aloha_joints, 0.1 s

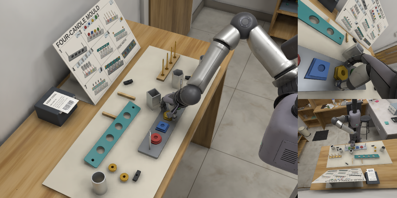R joints 122 26 48 117 -110 -72 124, 480 -73 40, 0 0 -100, 85 -52 0, 52, tips 13 7 104, 20 71 105, 5 71 105, -8 34 55. Torso joints 683. Base. Camera 162 777 1063, 30 -63 -72, -90 -43 0
[2.127, 0.454, 0.835, 2.048, -1.928, -1.250, 2.165, 0.64, 0.013, 0.007, 0.104, 0.020, 0.071, 0.105, 0.005, 0.071, 0.105, -0.008, 0.034, 0.055, 0.683, 0.000, 0.000, 0.000]

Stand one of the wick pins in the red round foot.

[2.190, 0.473, 0.861, 2.056, -1.860, -1.269, 2.110, 0.64, 0.013, 0.007, 0.105, 0.020, 0.071, 0.105, 0.005, 0.071, 0.105, -0.009, 0.034, 0.055, 0.683, 0.000, 0.000, 0.000]
